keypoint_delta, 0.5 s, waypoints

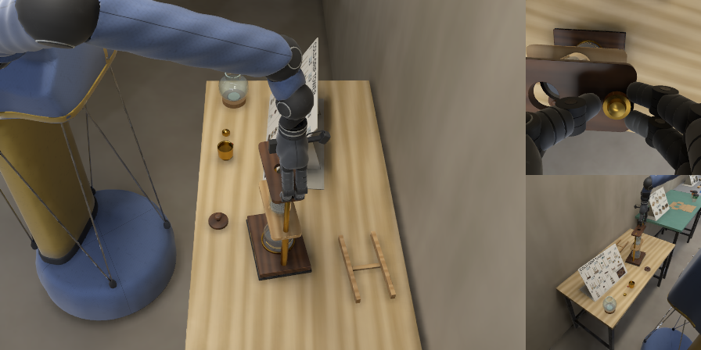R 66 1061 892, -1 100 1, 18 1 -98, 23, tips 0 -24 176, 15 22 178, -15 23 178. Base. Camera 1421, 0 75 66, 100 -1 0

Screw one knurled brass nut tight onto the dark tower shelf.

R500500500501500487499500513t500509498i500493499m500493499 B500500500
